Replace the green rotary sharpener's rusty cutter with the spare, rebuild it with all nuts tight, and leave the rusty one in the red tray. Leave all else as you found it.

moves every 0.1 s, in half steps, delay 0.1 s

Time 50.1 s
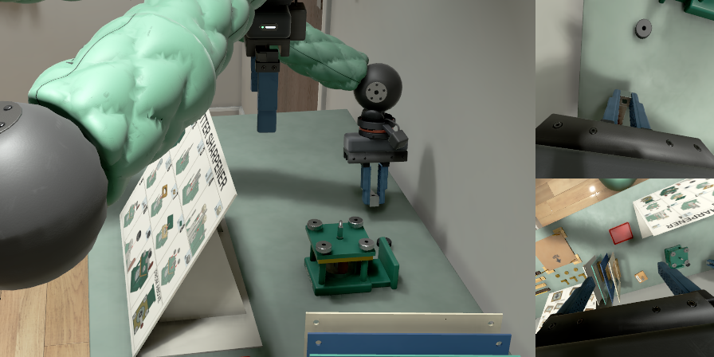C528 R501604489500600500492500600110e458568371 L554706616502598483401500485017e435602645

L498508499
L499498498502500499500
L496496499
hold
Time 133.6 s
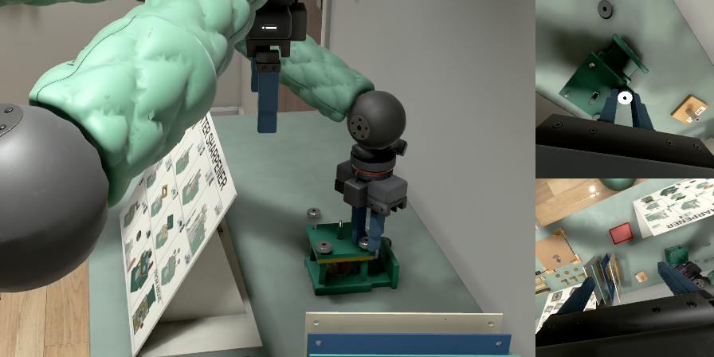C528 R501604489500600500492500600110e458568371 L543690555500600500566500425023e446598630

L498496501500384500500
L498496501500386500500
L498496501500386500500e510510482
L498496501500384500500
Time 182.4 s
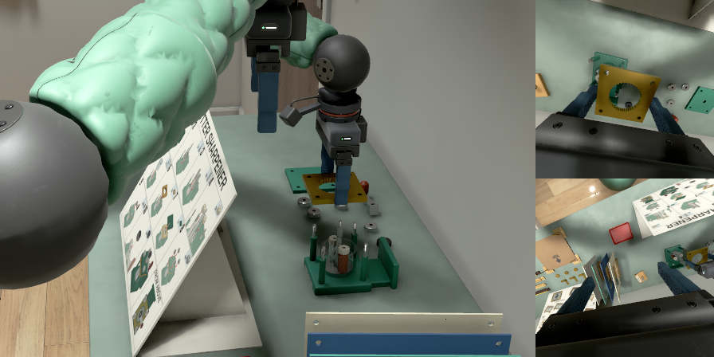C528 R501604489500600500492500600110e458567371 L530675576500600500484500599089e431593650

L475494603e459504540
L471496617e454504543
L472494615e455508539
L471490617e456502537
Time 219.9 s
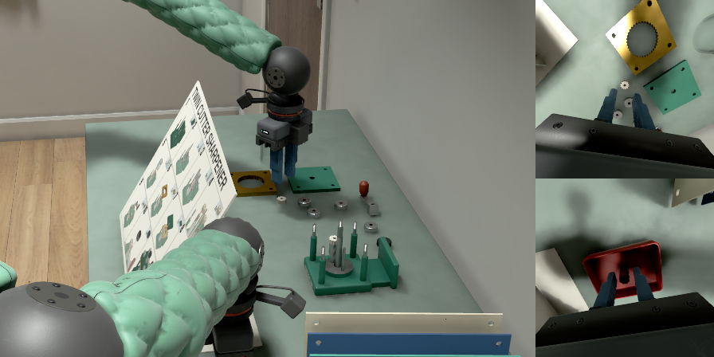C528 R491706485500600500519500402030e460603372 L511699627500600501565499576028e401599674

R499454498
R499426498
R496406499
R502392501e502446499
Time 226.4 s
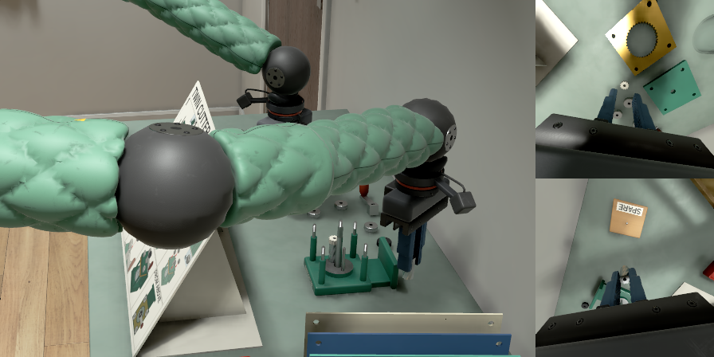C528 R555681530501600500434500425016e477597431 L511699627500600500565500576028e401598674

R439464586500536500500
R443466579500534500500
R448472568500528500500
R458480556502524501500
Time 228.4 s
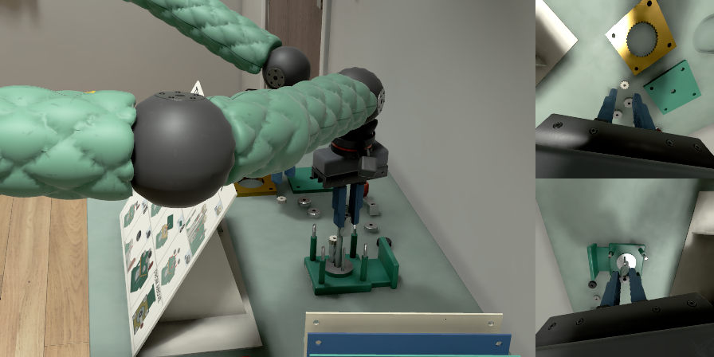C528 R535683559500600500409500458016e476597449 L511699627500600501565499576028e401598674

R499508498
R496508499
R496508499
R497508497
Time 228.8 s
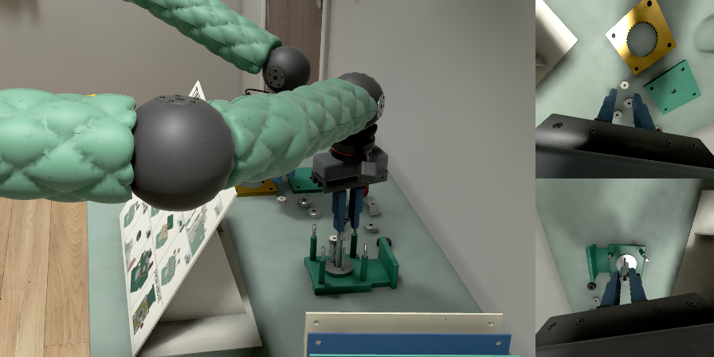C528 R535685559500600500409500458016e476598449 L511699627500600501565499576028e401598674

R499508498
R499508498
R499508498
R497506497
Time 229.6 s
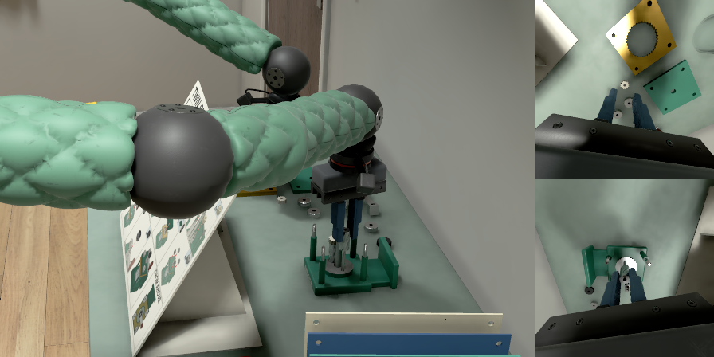C528 R535690559500600500409500458016e476601450 L511699627500600501565499576028e401598674

R498508499
R498508499
R497508497
R497508497
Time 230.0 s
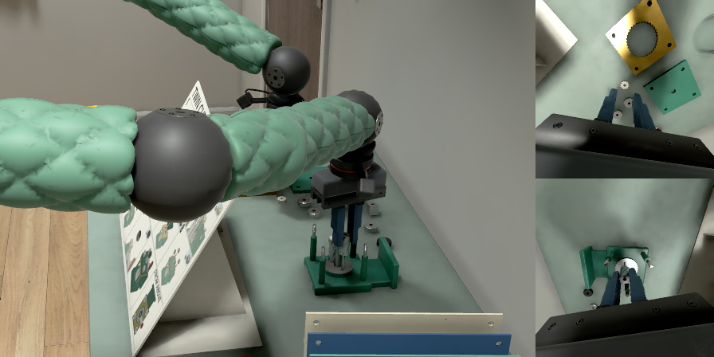C528 R535692559500600500409500458016e476602451 L511699627500600501565499576028e401598674

R499508498
R498508499
R498508499
R496508499
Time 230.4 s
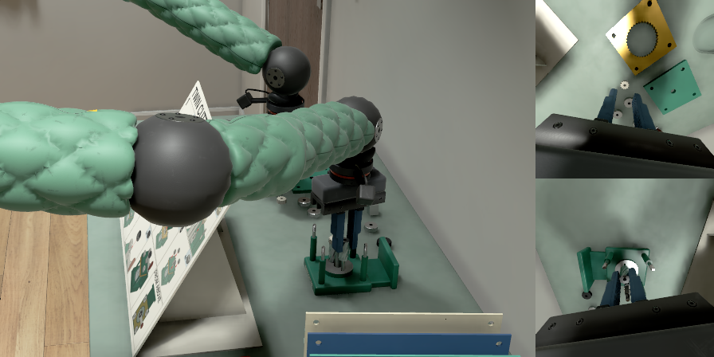C528 R535694559500600500409500458016e475604451 L511699627500600501565499576028e401598674

R496508499
R498508499
R499506498
R496508499
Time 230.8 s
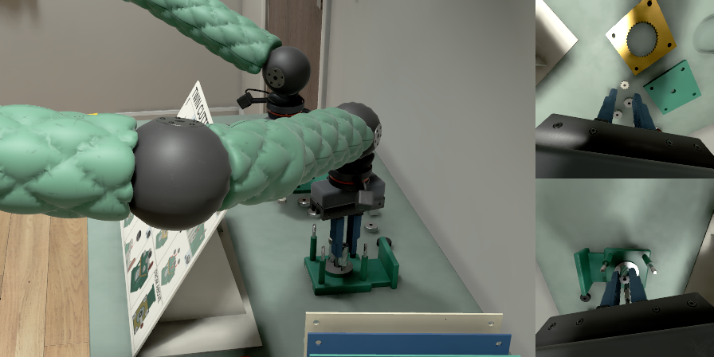C528 R535697559500600500409500458016e475605451 L511699627500600501565499576028e401598674

R496508499
R498508499
R498508499
R496506499
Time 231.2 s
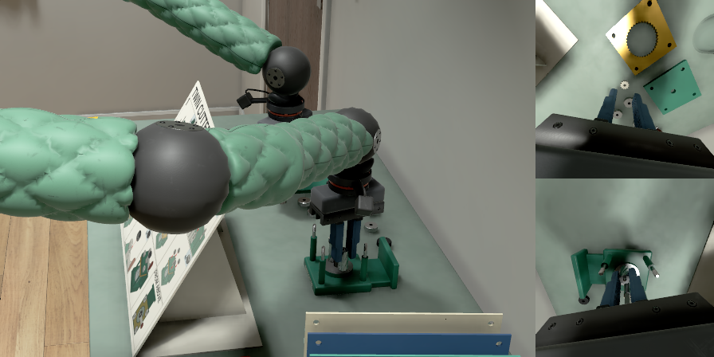C528 R535699559500600500409500458016e475606452 L511699627500600501565499576028e401598674

hold
R497496497
hold
hold
hold
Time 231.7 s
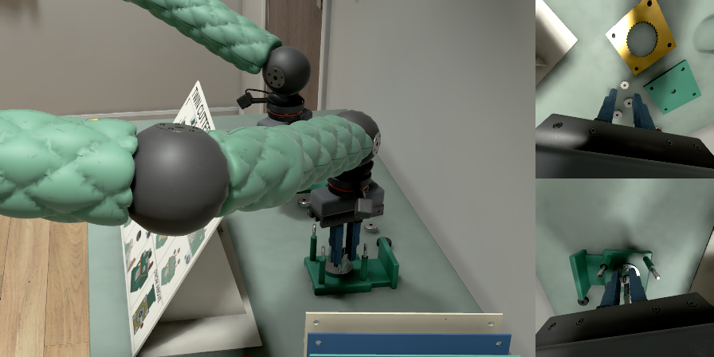C528 R535700559500600500409500458016e475607452 L511699627500600501565499576028e401598674

hold
hold
R498496499500500500512
hold
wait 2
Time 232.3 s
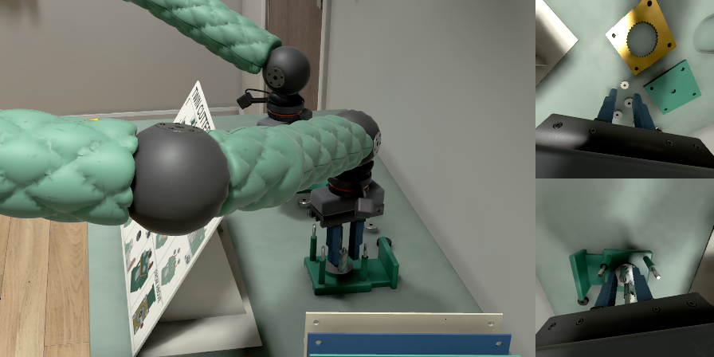C528 R535700559500600500409500458028e475607452 L511699627500600501565499576028e401598674

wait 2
R499476498
R499452498
R499420498
R497400495
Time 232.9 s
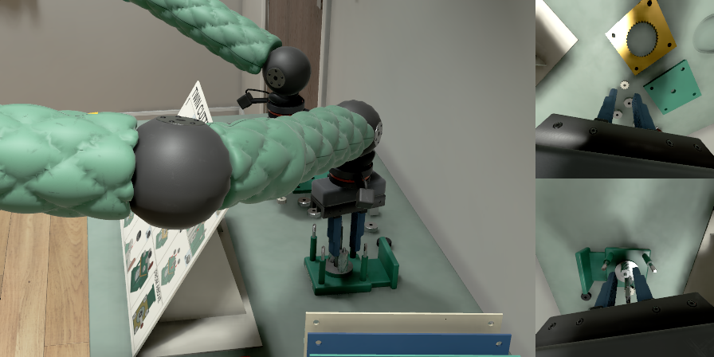C528 R535694559500600500409500458028e475605451 L511699627500600501565499576028e401598674

R497384491500498500500
R492386477500496500505
R487404452500494500500
R483418424500492500508
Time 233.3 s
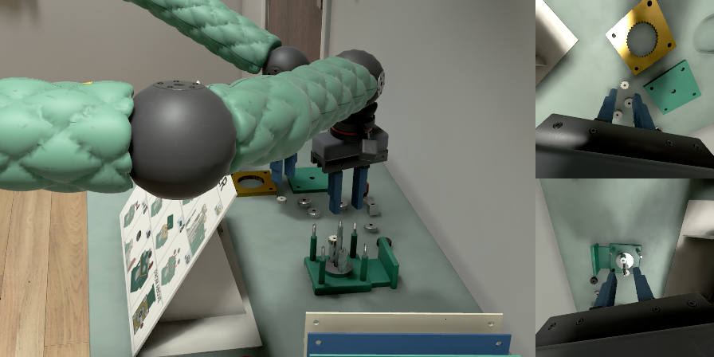C528 R534673556501600500410501456033e477593446 L511699627500600500565499576028e401598674

R477434403499488502500
R476444393499486502504
R475450390499486502500
R474452392499486502505
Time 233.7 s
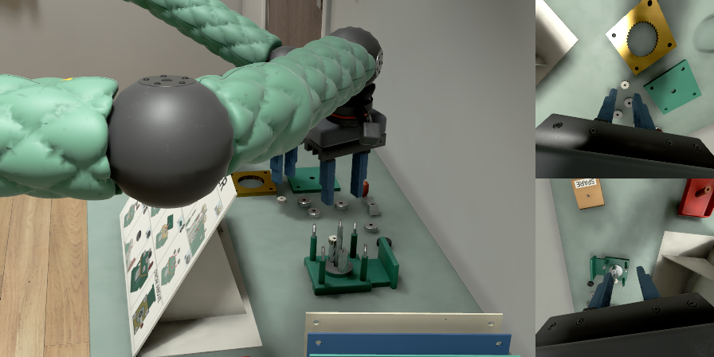C528 R530660537501600500414501449041e477584426 L511699627500600501565499576028e401598674

R473452394500486500500
R475454396500486500505e480482413
R475452394499486502500e476480413
R474450392499486502504e473482415
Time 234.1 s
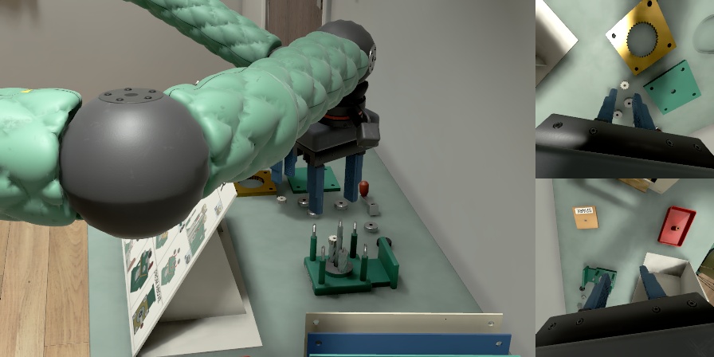C528 R525651516501600500419501441051e473578404 L511699627500600500565499576028e401598674

R474452392499486502500e469484416
R477454397499488502503
R478458408499490502500
R480464421500490500500
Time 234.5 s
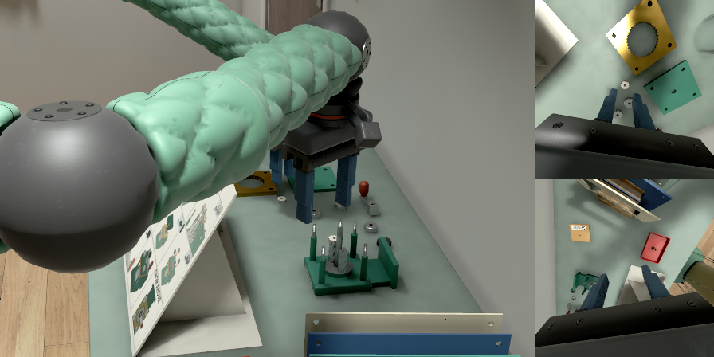C528 R521641495500600500425500434058e465572383 L511699627500600501565499576028e401599674

R484472441500492500500
R489482459499494502500
R496490480
hold
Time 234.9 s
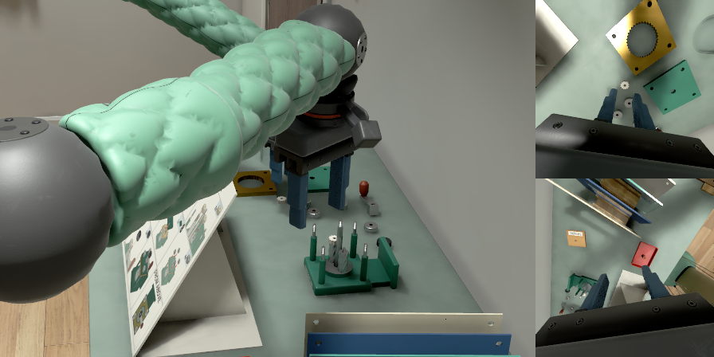C528 R518637485500600500429500430058e459571372 L511699627500600501565499576028e401599674

hold
hold
hold
hold
hold
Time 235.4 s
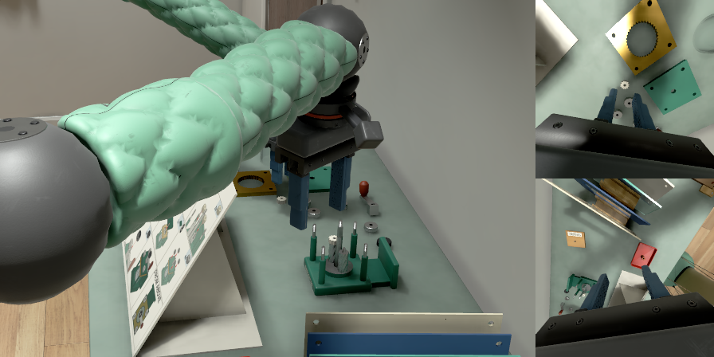C528 R518637484500600500429500430058e459571371 L511699627500600501565499576028e401599674

hold
L496514499
L494532500
L494544500
L496544499
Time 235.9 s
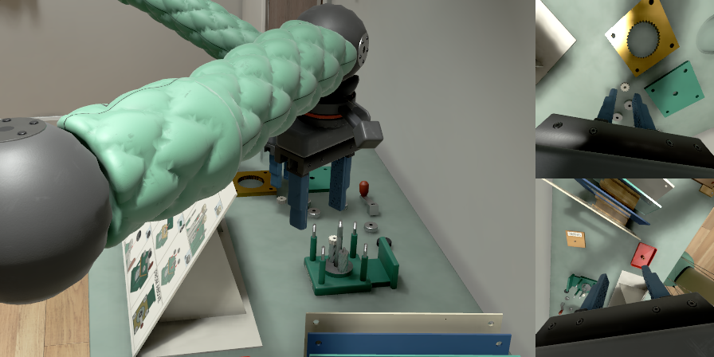C528 R518637484500600500429500430058e459571371 L511702627500600501565499576028e401600673

L499536498
L499526498
L499512498e524510484
hold
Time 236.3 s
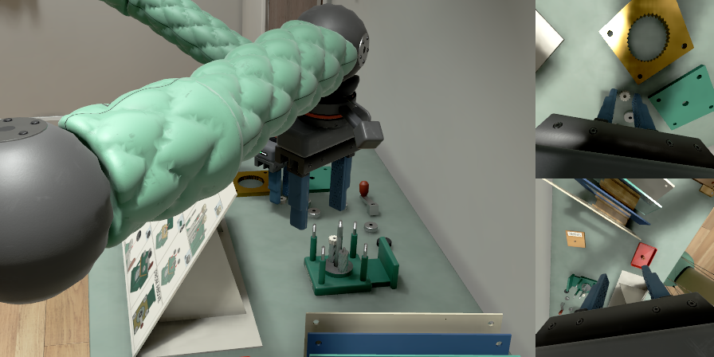C528 R518637484500600500429500430058e459571371 L511711627500600500565500576028e403604672

hold
L496496499500500500484
hold
hold
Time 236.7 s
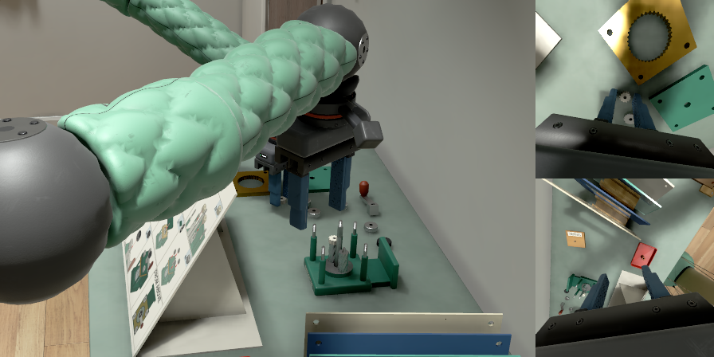C528 R518637484500600500429500430058e459571371 L511711627500600501565499576028e403603672

hold
hold
L499496498500500500493
L499496498500500500504
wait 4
L497476495
L501454490
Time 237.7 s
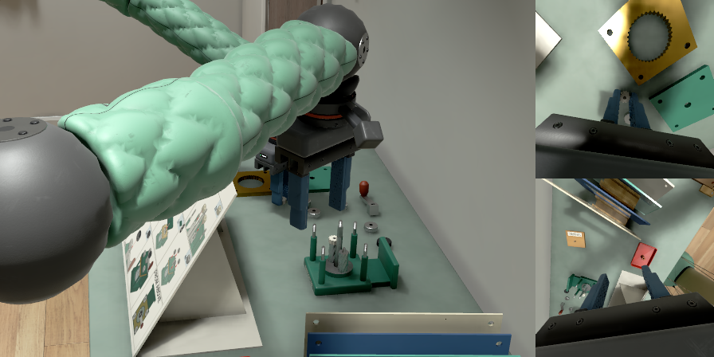C528 R518637484500600500429500430058e459571371 L511711627500600500565500576017e403603672

L509432469500506500500
L517426444500510500500
R497498497 L526430420500514500500e554484466
L531442405500516500500e568484456
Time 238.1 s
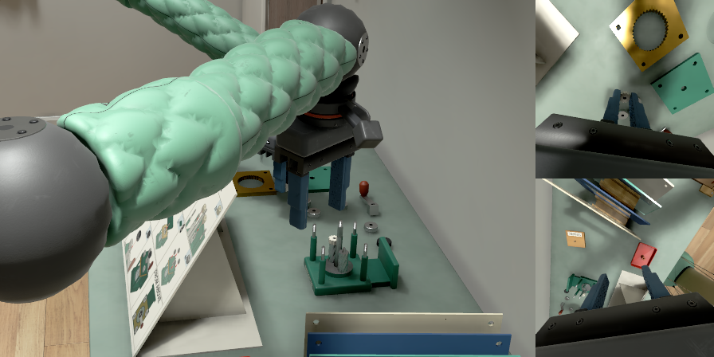C528 R518636484500600500429500430058e459571371 L513700621500600500567500574017e404600672

L535450398500518500500
L535452398500518500500
L534450400500518500500
L533448397500518500500e575490437
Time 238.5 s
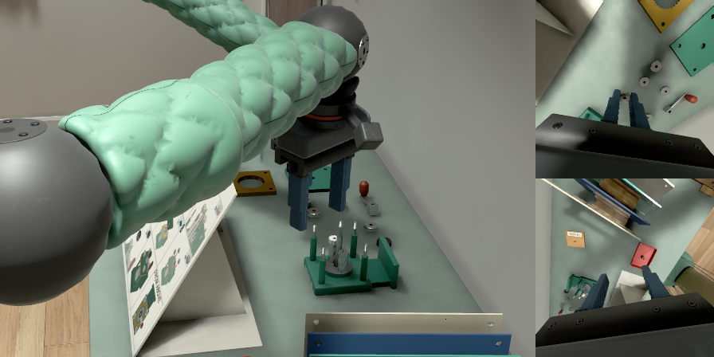C528 R518637484500600500429500430058e459571371 L520690602500600500576500565017e415596665

L532450399500518500500e574490435
L533452397500518500500e570490433
L532454401500516500500e569494431
L532454399500516500500e568496426
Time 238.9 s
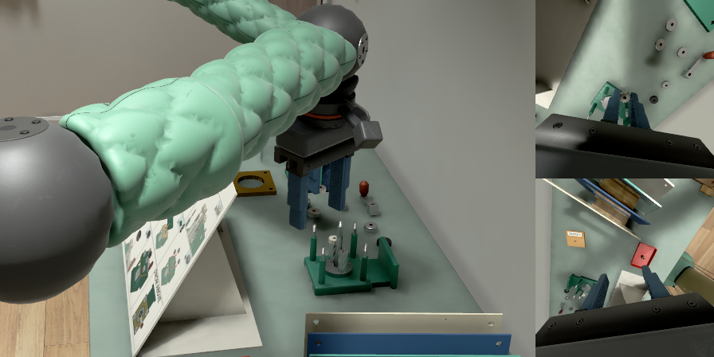C528 R518637484500600500429500430058e459570372 L526681584500600500583500556017e427593654

L532474401500518500500e567504422
L529502411501516498500e563516423
L518536441501510498500e545534440
L507558477e526542462
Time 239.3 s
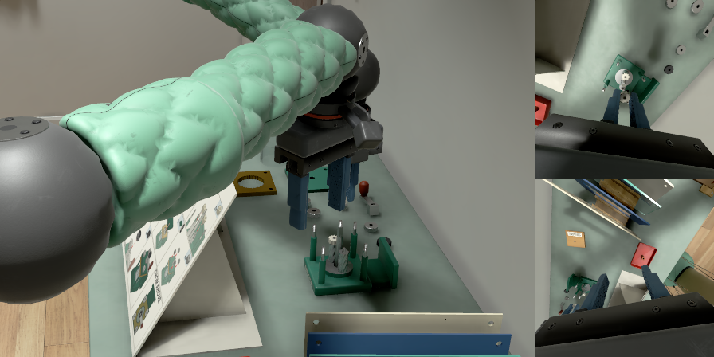C528 R518637484500600500429500430058e459570372 L534676562500600500590500545017e438591641

L499556496498502499500e519538472
L498538499
L498520501
hold
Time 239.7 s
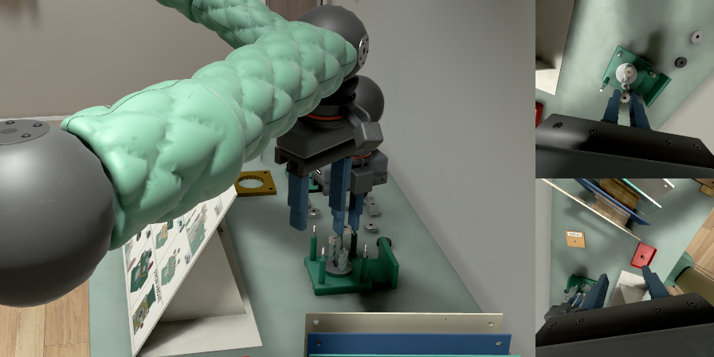C528 R518637484500600500429500430058e459570371 L535687558500600500590500543017e441597638

hold
hold
hold
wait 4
L496496501
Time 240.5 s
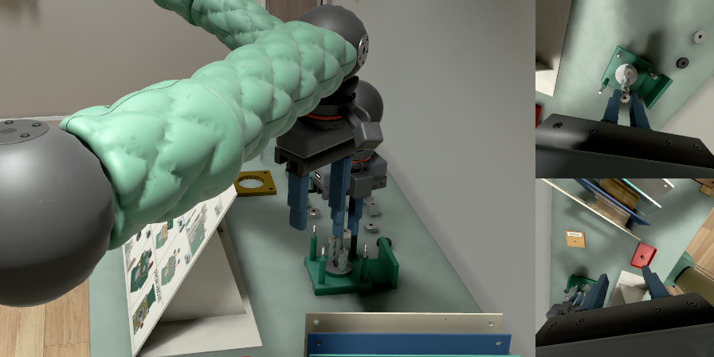C528 R518637484500600500429500430058e459570371 L535688559500600500590500543017e441597638

hold
hold
hold
L498500499
L498504501
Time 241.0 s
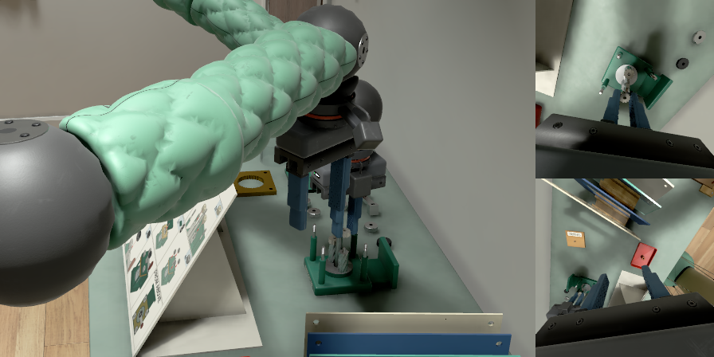C528 R518637484500600500429500430058e459570371 L535688559500600500590500543017e441597638

L496506501
L496506501
L498508499
L498508499
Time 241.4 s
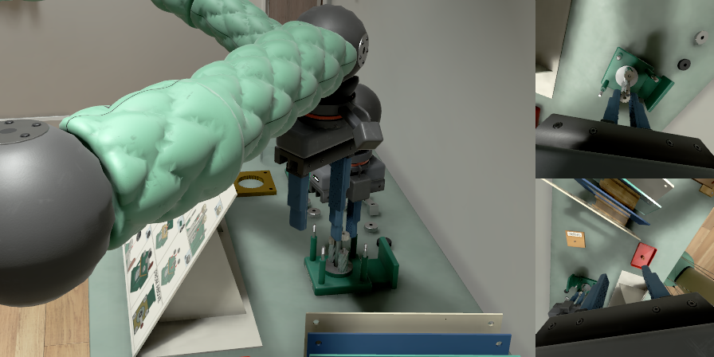C528 R518637484500600500429500430058e459570371 L535690559500600500590500543017e440598638

L498508499
L498506499
L498508499
L498508499
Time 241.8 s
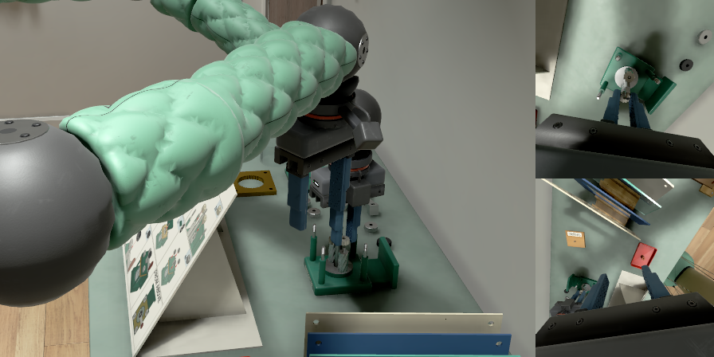C528 R518637484500600500429500430058e459570371 L535692559500600500590500543017e441599638

L498508499
L498506499
L496508501
L498508501
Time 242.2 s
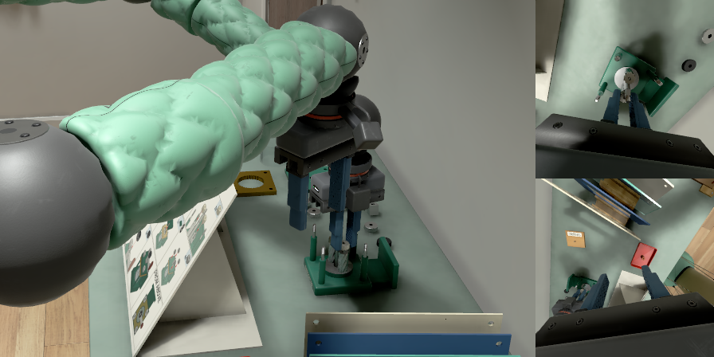C528 R518637484500600500429500430058e459570371 L535694559500600500590500543017e441601637

L498496499500500500500
L496494501
hold
hold
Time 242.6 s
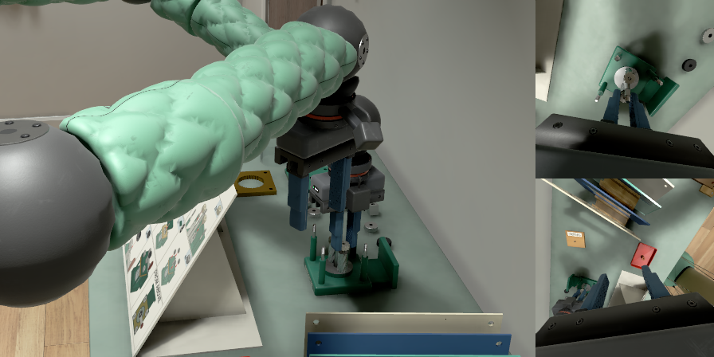C528 R518637484500600500429500430058e459570371 L535694559500600500590500543017e441601637

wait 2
L500498500
L500500500
L499500502
L497498503
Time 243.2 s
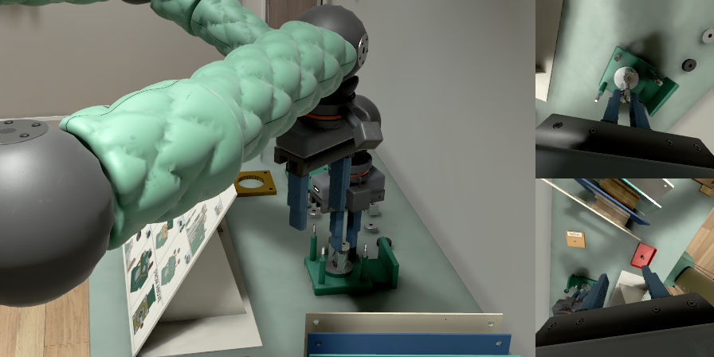C528 R518637484500600500429500430058e459570371 L535694559500600500590500543017e441601637

L494498505
L493498502502500501500
hold
L494500498
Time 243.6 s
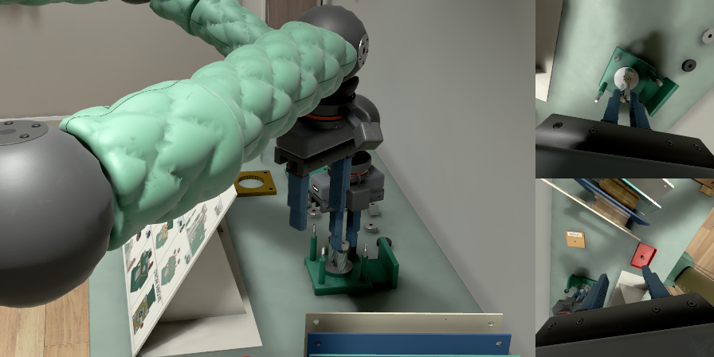C528 R518637484500600500429500430058e459570371 L535694559501600500590500543017e440601638

hold
L497500497
hold
L500500500
